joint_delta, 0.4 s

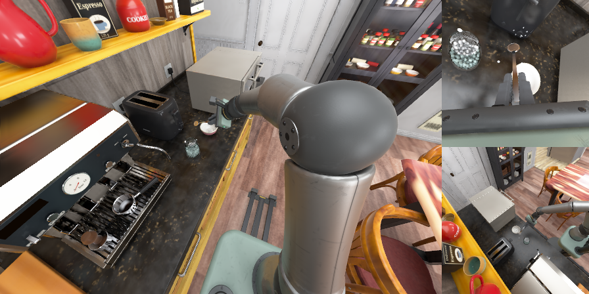R joints -47 20 -17 105 68 40 46, 478 416 1079, 16 70 -69, 85 26 46, 9. Torso joints 513. Base. Camera 4 179 1520, 60 24 -76, 37 -93 0

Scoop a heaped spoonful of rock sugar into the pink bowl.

R383474433470281526869491
